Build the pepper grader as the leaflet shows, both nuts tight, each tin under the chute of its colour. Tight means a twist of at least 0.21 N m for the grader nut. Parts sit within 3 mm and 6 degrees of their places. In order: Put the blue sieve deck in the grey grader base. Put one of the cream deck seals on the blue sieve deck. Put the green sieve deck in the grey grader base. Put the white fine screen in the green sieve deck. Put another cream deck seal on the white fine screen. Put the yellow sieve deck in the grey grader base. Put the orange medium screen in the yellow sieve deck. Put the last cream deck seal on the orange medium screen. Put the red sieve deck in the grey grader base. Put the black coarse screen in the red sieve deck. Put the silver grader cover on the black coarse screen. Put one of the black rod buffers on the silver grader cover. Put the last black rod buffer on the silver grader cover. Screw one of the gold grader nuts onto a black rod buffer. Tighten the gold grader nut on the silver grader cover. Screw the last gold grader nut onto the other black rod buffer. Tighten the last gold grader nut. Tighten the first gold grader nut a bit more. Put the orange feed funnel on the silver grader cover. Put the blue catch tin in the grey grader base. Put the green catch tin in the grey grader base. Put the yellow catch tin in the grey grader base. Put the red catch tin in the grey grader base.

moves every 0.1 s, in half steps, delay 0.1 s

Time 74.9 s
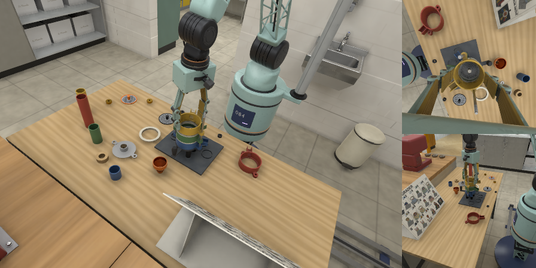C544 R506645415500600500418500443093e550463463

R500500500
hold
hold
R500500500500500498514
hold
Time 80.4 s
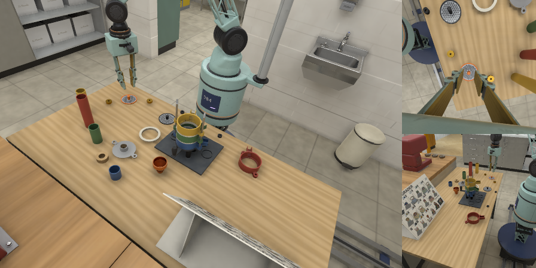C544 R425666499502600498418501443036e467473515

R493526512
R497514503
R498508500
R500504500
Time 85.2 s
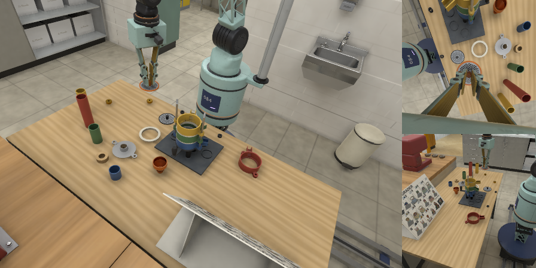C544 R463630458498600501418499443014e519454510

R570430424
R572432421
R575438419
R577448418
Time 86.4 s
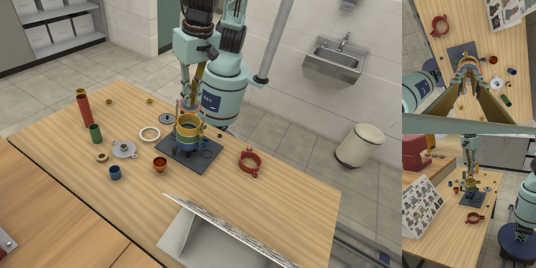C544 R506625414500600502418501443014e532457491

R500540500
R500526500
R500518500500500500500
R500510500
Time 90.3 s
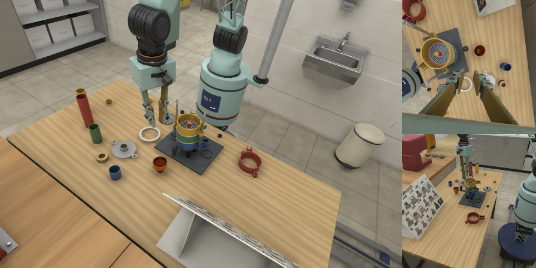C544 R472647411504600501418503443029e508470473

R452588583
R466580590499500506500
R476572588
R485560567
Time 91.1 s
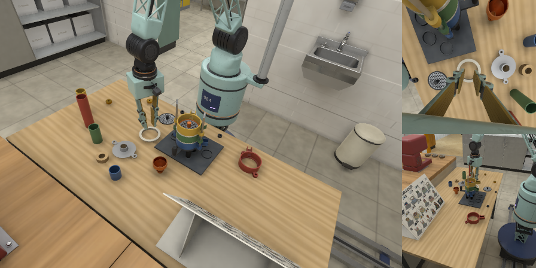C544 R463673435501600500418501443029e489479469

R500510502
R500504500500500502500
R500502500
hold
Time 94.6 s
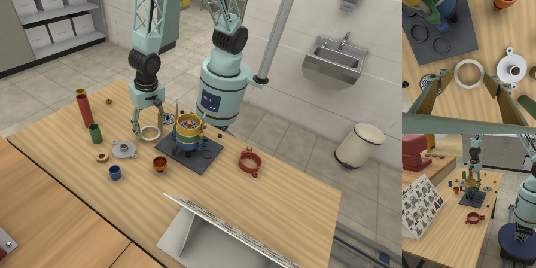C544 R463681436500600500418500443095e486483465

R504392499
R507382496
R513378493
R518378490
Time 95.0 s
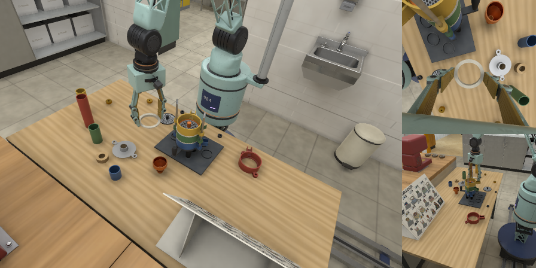C544 R464658435500600499418499443095e502468482

R525380486
R533382484
R535382482
R539386481
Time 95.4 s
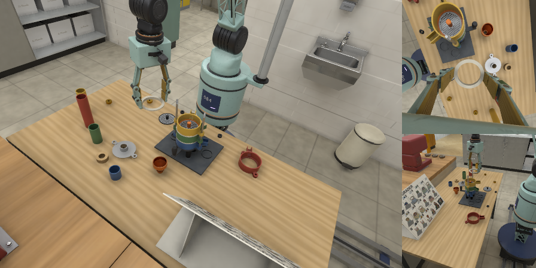C544 R470632432499600500418499443095e518457497

R553400473
R569420463
R589456452
R603486447
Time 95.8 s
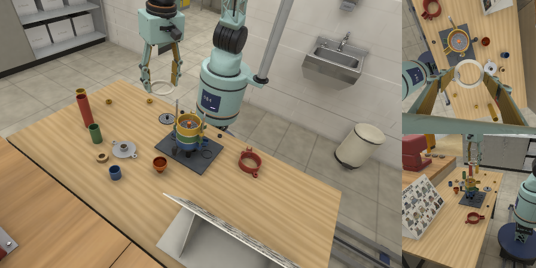C544 R482612426498600500418499443095e530453505

R606518444
R599536450498500492500
R568566466
R535588484
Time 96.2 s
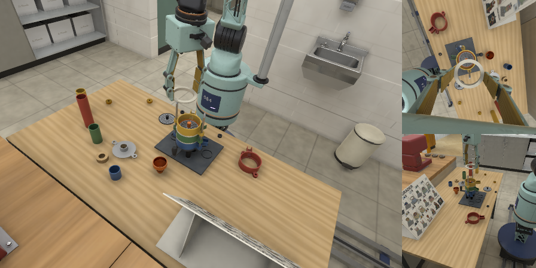C544 R503616415498600502418499443095e534455496

R513584495
R504562499
R500540502
R500528500
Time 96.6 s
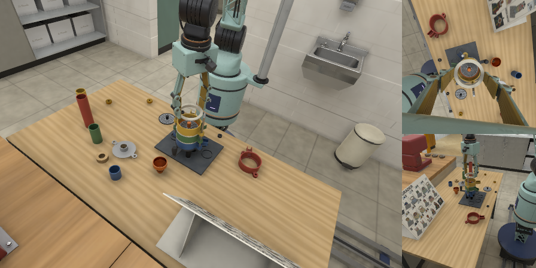C544 R506632414502600501418502443095e531459487

R500516500
R500508500
R500504500
R500502500
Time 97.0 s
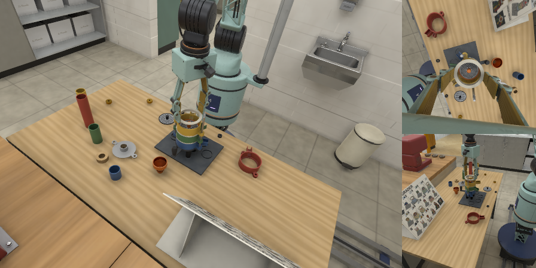C544 R506635414501600500418501443095e530460485

hold
hold
R502510500
R502520500
R502526500
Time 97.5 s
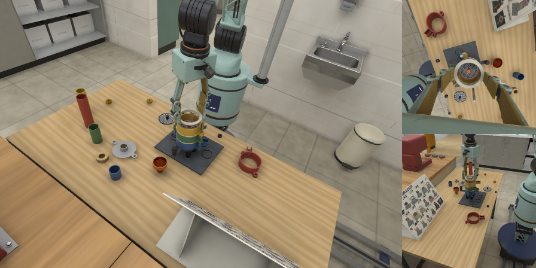C544 R506636414501600500418501443095e530460483

R500522502
R500516502
R500508500
R500504500
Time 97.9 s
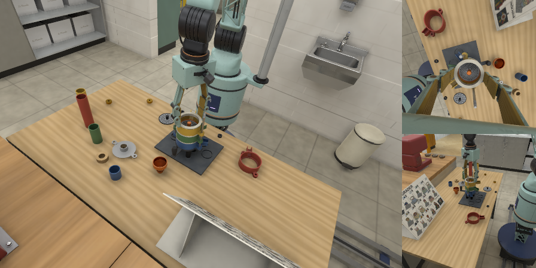C544 R506641415501600500418501443095e529462481

hold
hold
R500500500
hold
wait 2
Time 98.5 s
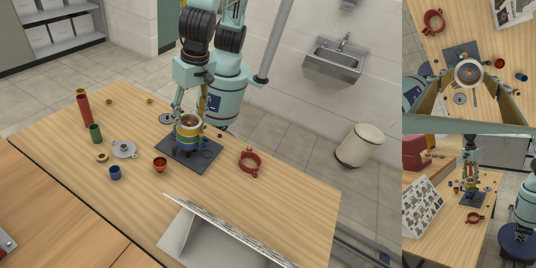C544 R506641414501600500418501443095e529462481

R500500500500500500514
R500500500500500500513
hold
hold
hold
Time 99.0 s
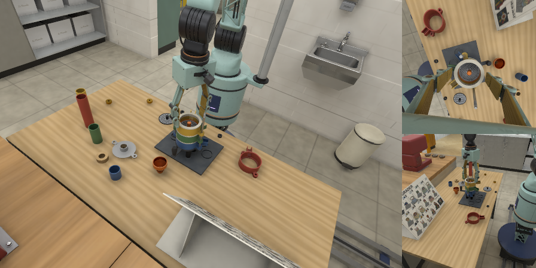C544 R506641414501600500418501443108e529462481

hold
R501486498500500500508
R507472494
R531458482
R555460464
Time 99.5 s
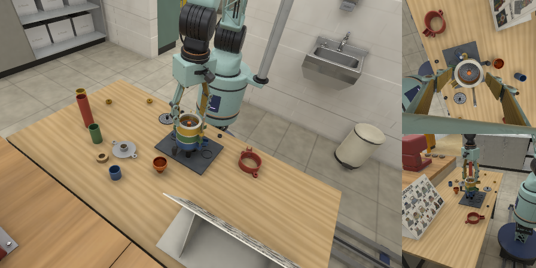C544 R508637414501600500418501443116e531460484

R583484452
R602514445
R614538451
R616548460500500498500
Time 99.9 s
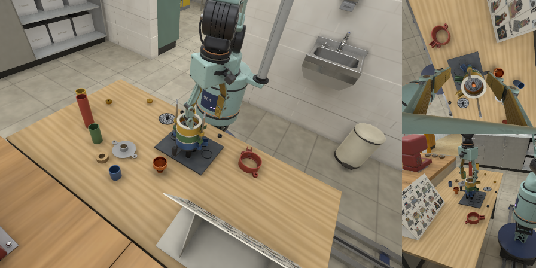C544 R526635403500600501418500443116e541462477

R615556473
R615562483
R615564498
R612562506
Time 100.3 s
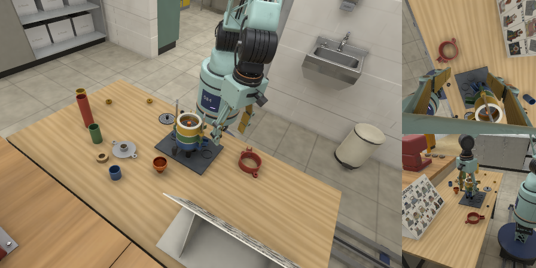C544 R551647399498600501418499443116e553467465

R607560516
R597558518
R572554516
R546546512499498496500
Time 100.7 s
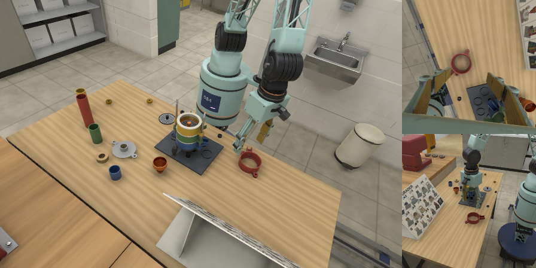C544 R572660401498600501418499443116e565473457

R525536509
R512526505499500496500
R502518501
R502510500
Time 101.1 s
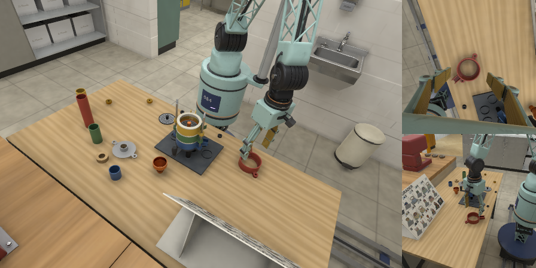C544 R577667403499600500418499442116e568476452

R500504500
hold
hold
hold
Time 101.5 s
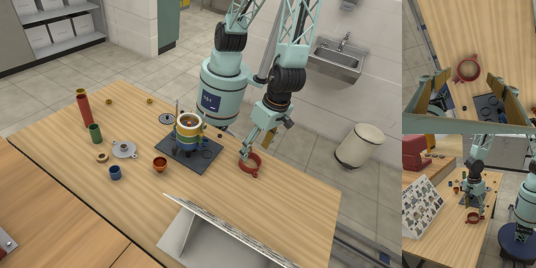C544 R577668403500600500418500443116e568476452

R500518502
R500536502
R500554502
R500556502
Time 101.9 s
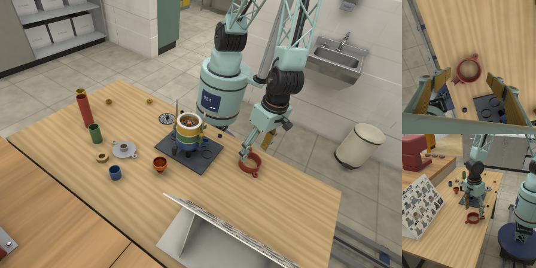C544 R577673403500600500418500443116e569481446

R500548500
R500532500
R500518502
R500508500
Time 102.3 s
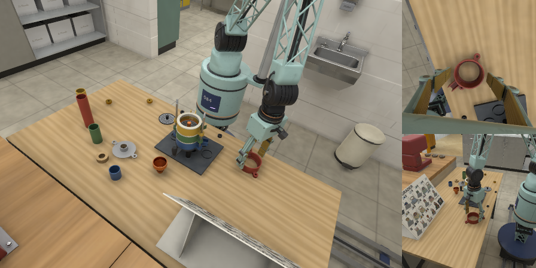C544 R577682403500600501418500443116e570486440

R500502500
R500502500
hold
hold
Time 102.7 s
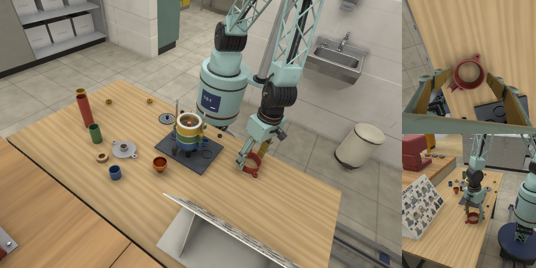C544 R577683403500600500418500443116e570486439

hold
R500500500500500500467
hold
hold
hold
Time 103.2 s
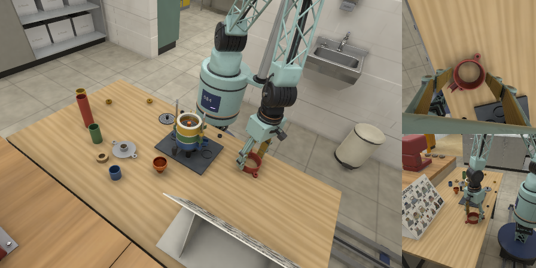C544 R577683403500600500418500443096e570486439

hold
hold
hold
hold
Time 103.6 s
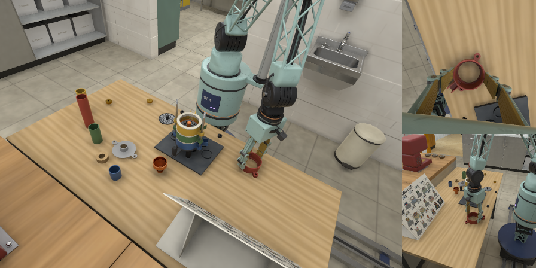C544 R577683403500600500418500443094e570486439

R500486498
R497470497
R488444493500498500500
R476422487500494500500
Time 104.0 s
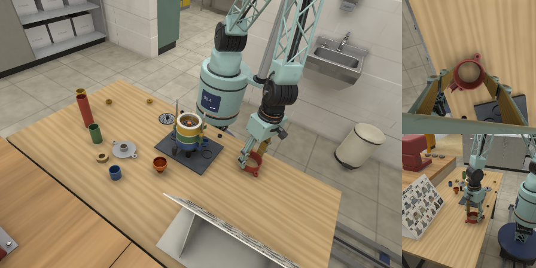C544 R576679403500600500418500442094e568482444

R460406479502490500500
R446402470502486500500
R436402464502484500500
R434402466500484502500
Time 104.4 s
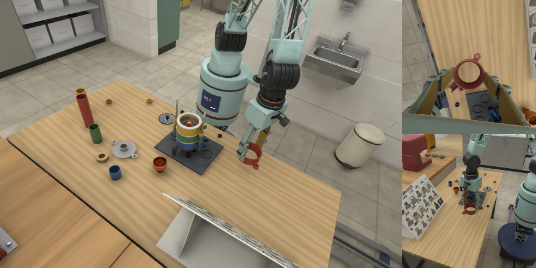C544 R567659398501600500424501435094e558471459

R433404470499484502500
R432402475499484504500
R432400481501484504500
R433398487501482504500
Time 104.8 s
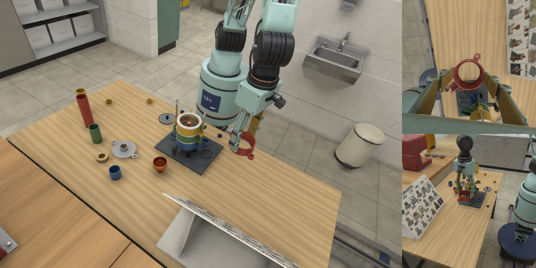C544 R553637392501600500432501426094e550464472

R431400494500480502500
R425406503500480502500
R411422517501476504500
R403442533501472504500
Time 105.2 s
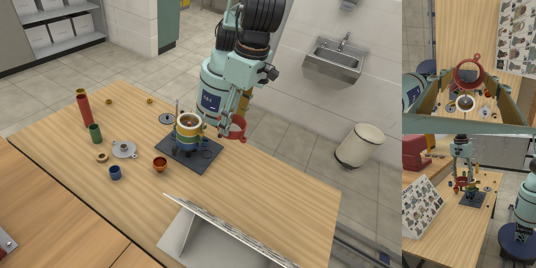C544 R538616391502600499444500417094e544458485

R399462552503470503500
R403476566503472503500
R417488573501474506500
R431494574501478506500
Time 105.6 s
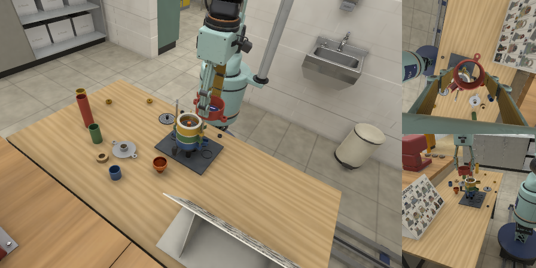C544 R517609402502600499464500407094e538454498

R450504559503484505500
R465512541505488505500
R481520523
R489520513
